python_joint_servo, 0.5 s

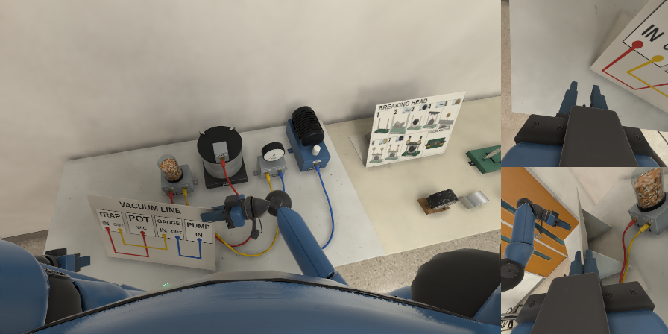R joints -26 -11 108 68 -69 -43, 330 125 223, -2 95 -30, 85 -14 -50, 7. L joints 74 -6 115 14 -101 -60, 223 522 136, 26 4 -97, 17 -98 0, 28. Torso joints 838. Base. Camera 98 -1 897, 51 -2 -86, -3 -100 0
right.servo_j([-0.463, -0.196, 1.890, 1.186, -1.198, -0.752])
right.gripper.move(0.007)
left.servo_j([1.290, -0.113, 2.004, 0.242, -1.771, -1.052])
left.gripper.move(0.028)
torso.move(0.838)
base.move(0.000, 0.000, 0.000)

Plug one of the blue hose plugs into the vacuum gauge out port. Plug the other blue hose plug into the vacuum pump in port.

right.servo_j([-0.172, -0.219, 1.903, 1.254, -1.458, -0.862])
right.gripper.move(0.000)
left.servo_j([1.290, -0.114, 2.005, 0.242, -1.771, -1.052])
